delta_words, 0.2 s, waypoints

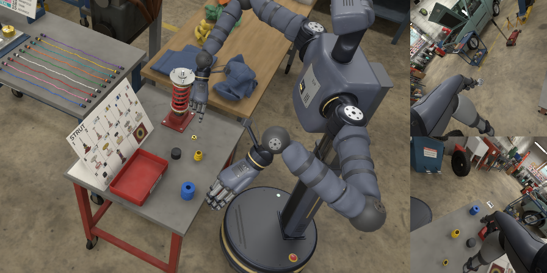R 128 1260 1230, 1 100 0, -7 0 -100, 71, tips 15 -12 123, 15 105 124, 6 43 75, -10 40 66, -21 39 60. L 172 961 626, 0 100 0, 87 0 50, 96, tips 15 12 123, 21 -106 124, 4 -106 125, -13 -107 122, -28 -104 102. Base. Camera 1512, 9 76 65, 99 -11 0

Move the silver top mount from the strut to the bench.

R right 1 close 26t500519496i500480494m500500498r500500500l499500500 L down 1 B500500500
